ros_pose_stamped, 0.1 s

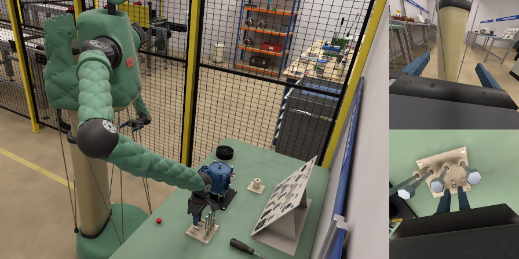R 589 -469 58, 0 0 -100, -35 -94 0, 18. L -27 353 -4, -38 -92 3, -92 37 -10, 110. Base. Camera 657 -1449 1036, -10 88 -47, 99 15 7
right_pose: {position: {x: 0.5890, y: -0.4692, z: 0.0582}, orientation: {x: 0.984, y: -0.177, z: -0.001, w: 0.001}}
right_gripper: {position: 0.0181}
left_pose: {position: {x: -0.0273, y: 0.3529, z: -0.0036}, orientation: {x: 0.356, y: -0.597, z: 0.431, w: 0.576}}
left_gripper: {position: 0.1100}
base: {forward: 0.0000, left: 0.0000, turn_left: 0.000}

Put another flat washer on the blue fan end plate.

right_pose: {position: {x: 0.5898, y: -0.4696, z: 0.0589}, orientation: {x: 0.985, y: -0.172, z: -0.001, w: 0.001}}
left_pose: {position: {x: -0.0271, y: 0.3529, z: -0.0036}, orientation: {x: 0.356, y: -0.596, z: 0.432, w: 0.576}}
